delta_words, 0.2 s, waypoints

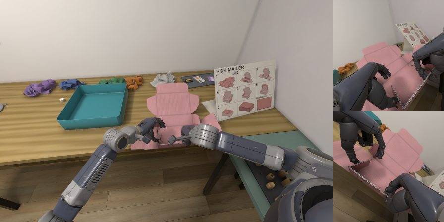R 92 559 367, 0 100 1, -15 -1 99, 0, tips 14 38 123, 23 51 125, 5 51 124, -10 43 56, -22 42 51. L -33 534 408, 48 86 17, -28 34 -90, 57, tips 13 -9 124, 24 -82 126, 7 -82 125, -10 -40 66, -21 -39 59. Base. Head -10 43. Camera 603, 0 69 72, 100 0 0

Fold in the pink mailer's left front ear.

R down 1 tipaway 0t503533483i495480489m499482489r500499501l501499501 L right 20 down 2 tipaway 0 close 4t503496501i499500499m500500500r500500500l500500500 B500500500 E500500
